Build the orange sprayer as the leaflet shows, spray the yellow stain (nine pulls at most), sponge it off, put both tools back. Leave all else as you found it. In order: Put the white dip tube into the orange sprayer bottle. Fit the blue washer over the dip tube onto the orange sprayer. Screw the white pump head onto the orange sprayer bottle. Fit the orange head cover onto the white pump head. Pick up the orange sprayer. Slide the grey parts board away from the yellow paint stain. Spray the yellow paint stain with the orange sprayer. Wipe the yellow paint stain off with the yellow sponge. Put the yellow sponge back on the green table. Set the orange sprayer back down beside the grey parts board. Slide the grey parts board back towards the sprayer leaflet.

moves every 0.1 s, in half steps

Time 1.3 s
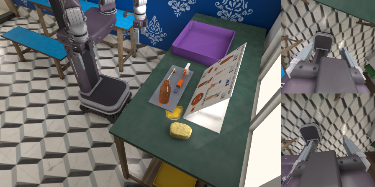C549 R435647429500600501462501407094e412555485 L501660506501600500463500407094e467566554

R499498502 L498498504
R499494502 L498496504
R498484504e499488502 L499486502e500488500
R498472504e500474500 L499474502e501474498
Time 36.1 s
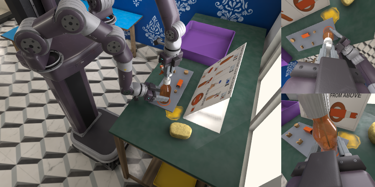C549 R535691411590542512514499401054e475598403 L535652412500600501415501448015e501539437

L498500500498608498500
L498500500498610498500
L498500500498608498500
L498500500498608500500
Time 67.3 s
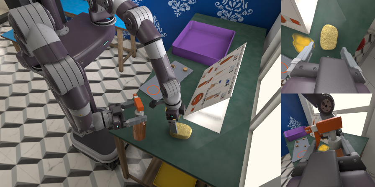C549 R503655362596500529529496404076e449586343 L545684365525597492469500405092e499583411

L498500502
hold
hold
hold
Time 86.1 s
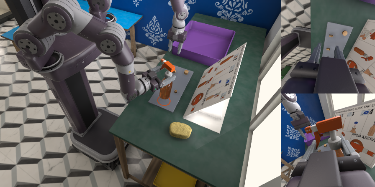C549 R536653418583499556555509417076e476586387 L551663474500600500588500453046e514546474

hold
L498498502
R496498500
hold
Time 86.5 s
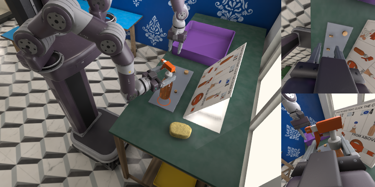C549 R536653418583500556555509417076e476586386 L551663474500600500588500453046e515546474

R496498496
hold
hold
hold
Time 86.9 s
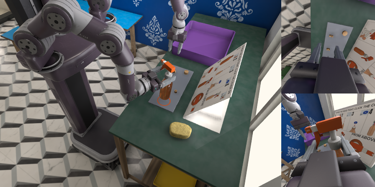C549 R536654418583500556555509417076e476586386 L551663474500600500588500453046e515546474

R496530502498500500500
R496558504496502500500
R496548502
R496524500
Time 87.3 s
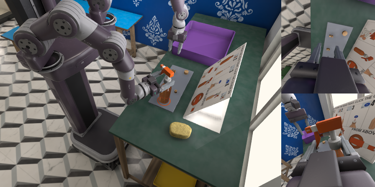C549 R536663418584500555555507417076e476594387 L551663474500600500588500453046e514546474

R496514498
R496510498
R496506500
R498504500500500502518
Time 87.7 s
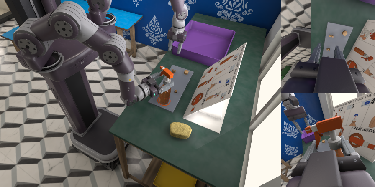C549 R536665418584500555555507417081e476596387 L551663474500600500588500453046e515546474

hold
hold
hold
R492496498
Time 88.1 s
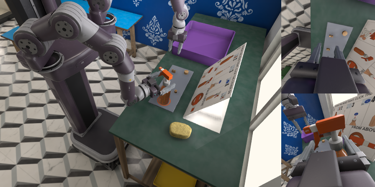C549 R536665418584501555555508417094e476597387 L551663474500600500588500453046e515546474

R482494488500496498500
R470494476500492498500
R466494472500492500500
R464492472500492500500
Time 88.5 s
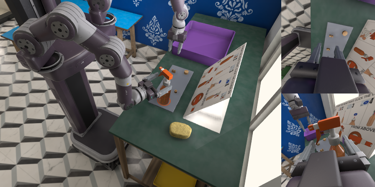C549 R530664413581501559559508419094e475596381 L551663474500600500588500453046e515546474

R460488470502492498500
R456482468502494498500
R452476464
R454474466
